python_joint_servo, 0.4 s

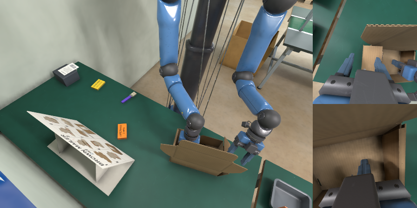R joints -26 8 82 -6 -83 37, 479 -44 17, 17 -3 -99, -18 -98 0, 0. L joints 1 4 105 16 -85 -12, 537 163 132, 39 -27 -88, -26 -95 17, 62. Torso joints 759. Base. Camera 859 -193 841, -63 -3 -78, -11 99 5
right.servo_j([-0.456, 0.142, 1.439, -0.100, -1.446, 0.640])
right.gripper.move(0.000)
left.servo_j([0.019, 0.066, 1.825, 0.280, -1.488, -0.211])
left.gripper.move(0.062)
torso.move(0.759)
base.move(0.000, 0.000, 0.000)

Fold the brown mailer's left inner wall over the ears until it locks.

right.servo_j([-0.456, 0.144, 1.401, -0.100, -1.408, 0.644])
left.servo_j([-0.031, 0.006, 1.763, 0.377, -1.313, -0.234])
torso.move(0.758)
